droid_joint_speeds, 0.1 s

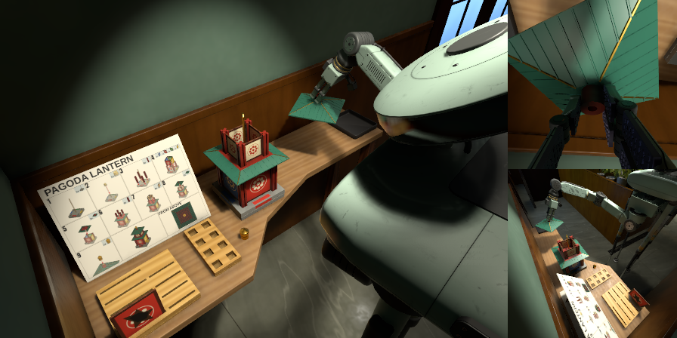R joints 87 100 -75 66 103 -80 -21, 710 -496 277, 49 1 -87, -3 100 -1, 25. Torso joints 604. Base. Camera 56 422 889, 56 -50 -66, -69 -73 -4

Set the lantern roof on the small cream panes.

[0.13, 0.06, 0.25, 0.45, 0.22, -0.27, -0.06, 0.88, 0.020, 0.000, 0.000, 0.00]
